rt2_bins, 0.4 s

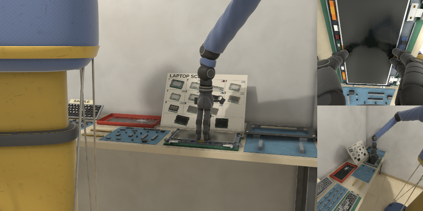R 479 -672 28, 0 0 -100, -92 39 0, 122, tips 0 -73 177, 15 72 178, -15 72 178. Base. Camera -1107 -268 442, 98 -12 -18, -12 -99 0

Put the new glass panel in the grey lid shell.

0 128 128 125 128 128 128 74 128 115 129 128 137 128 128 138 128 128 128 128
